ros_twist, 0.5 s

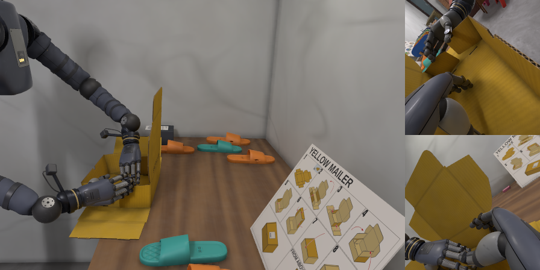R 400 -186 98, 41 91 -7, 90 -39 20, 56, tips 17 19 127, 21 87 128, 4 93 126, -10 101 121, -28 100 105. L 448 -43 15, 16 -5 -99, 22 98 -2, 96, tips 16 11 122, 21 -101 125, 4 -106 125, -13 -107 122, -28 -104 102. Base. Camera 437 -1201 529, 22 94 -28, 98 -22 4

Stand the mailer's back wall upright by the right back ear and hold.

right_twist: {linear: {x: 0.013, y: -0.003, z: -0.004}, angular: {x: -0.06, y: -0.11, z: -0.07}}
right_gripper: {position: 0.022}
right_thumb: {thumb_x: 0.004, thumb_y: 0.054, thumb_z: -0.014}
right_index: {index_x: 0.000, index_y: -0.029, index_z: -0.005}
right_middle: {middle_x: 0.000, middle_y: -0.021, middle_z: -0.004}
right_ring: {ring_x: -0.002, ring_y: -0.011, ring_z: 0.000}
right_little: {little_x: 0.002, little_y: -0.008, little_z: 0.003}
left_twist: {linear: {x: 0.000, y: 0.000, z: 0.000}, angular: {x: 0.00, y: 0.00, z: 0.00}}
left_gripper: {position: 0.084}
left_thumb: {thumb_x: 0.000, thumb_y: 0.000, thumb_z: 0.000}
left_index: {index_x: 0.000, index_y: 0.000, index_z: 0.000}
left_middle: {middle_x: 0.000, middle_y: 0.000, middle_z: 0.000}
left_ring: {ring_x: 0.000, ring_y: 0.000, ring_z: 0.000}
left_little: {little_x: 0.000, little_y: 0.000, little_z: 0.000}
cmd_vel: {linear: {x: 0.000, y: 0.000}, angular: {z: 0.000}}
